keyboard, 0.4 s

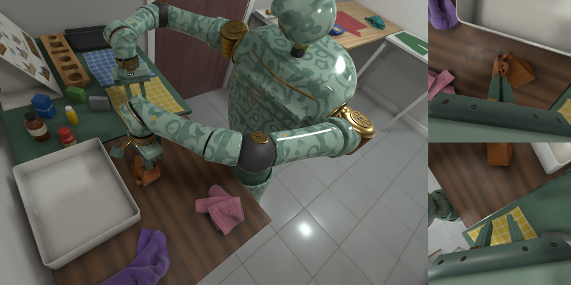R -146 583 601, 23 95 -20, -93 16 -32, 32. L -73 626 368, 10 99 -10, -63 15 76, 4. Base. Camera 716, 17 78 61, 98 -21 0

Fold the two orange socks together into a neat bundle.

L> a28 f39 w32 k3 e3 j3 x4
